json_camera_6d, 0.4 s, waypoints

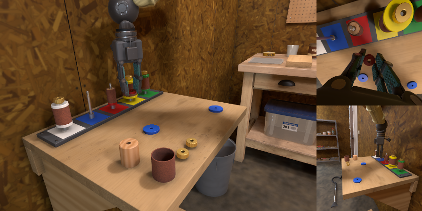R -89 -59 664, 4 93 37, 91 -19 37, 29. Base. Camera 1165, -4 -93 -37
{"arm": {"position": [-0.089, -0.059, 0.664], "rotation": [-0.413, -0.322, 0.852, 0.910, -0.187, 0.371], "gripper": 0.029}, "base": [0.000, 0.000, 0.000]}

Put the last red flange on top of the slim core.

{"arm": {"position": [-0.153, -0.109, 0.675], "rotation": [-0.413, -0.330, 0.849, 0.910, -0.187, 0.370], "gripper": 0.019}, "base": [0.000, 0.000, 0.000]}
